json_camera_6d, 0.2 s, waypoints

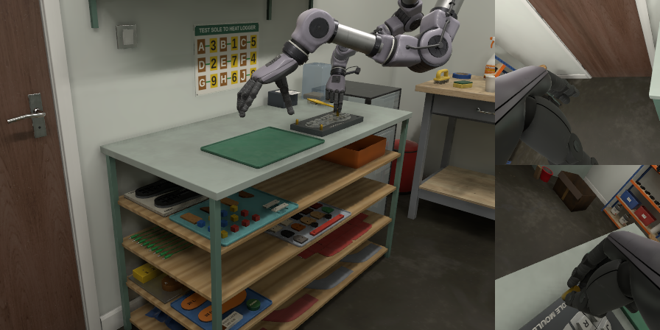R 382 -237 1895, -1 94 33, -25 32 -91, 4, tips 15 38 125, 21 58 126, 5 55 126, -12 41 59, -27 39 53. L 46 -132 1086, -1 94 35, 100 -1 5, 96, tips 15 12 123, 26 -105 124, 5 -106 125, -16 -106 122, -40 -102 103. Base. Camera 1389, 1 -94 -35
{"right": {"position": [0.382, -0.237, 1.895], "rotation": [0.968, 0.092, -0.233, -0.250, 0.322, -0.913], "gripper": 0.004, "thumb": [0.015, 0.038, 0.125], "index": [0.021, 0.058, 0.126], "middle": [0.005, 0.055, 0.126], "ring": [-0.012, 0.041, 0.059], "little": [-0.027, 0.039, 0.053]}, "left": {"position": [0.046, -0.132, 1.086], "rotation": [-0.053, -0.352, 0.935, 0.999, -0.010, 0.053], "gripper": 0.096, "thumb": [0.015, 0.012, 0.123], "index": [0.026, -0.105, 0.124], "middle": [0.005, -0.106, 0.125], "ring": [-0.016, -0.106, 0.122], "little": [-0.040, -0.102, 0.103]}, "base": [0.000, 0.000, 0.000]}

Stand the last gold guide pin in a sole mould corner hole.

{"right": {"position": [0.416, -0.252, 1.936], "rotation": [0.945, 0.110, -0.307, -0.326, 0.310, -0.893], "gripper": 0.000, "thumb": [0.016, 0.044, 0.122], "index": [0.021, 0.055, 0.125], "middle": [0.005, 0.052, 0.124], "ring": [-0.011, 0.041, 0.060], "little": [-0.027, 0.039, 0.053]}, "left": {"position": [0.046, -0.132, 1.085], "rotation": [-0.053, -0.350, 0.935, 0.999, -0.010, 0.053], "gripper": 0.096, "thumb": [0.015, 0.012, 0.123], "index": [0.026, -0.105, 0.124], "middle": [0.005, -0.106, 0.125], "ring": [-0.016, -0.106, 0.122], "little": [-0.040, -0.102, 0.103]}, "base": [0.000, 0.000, 0.000]}
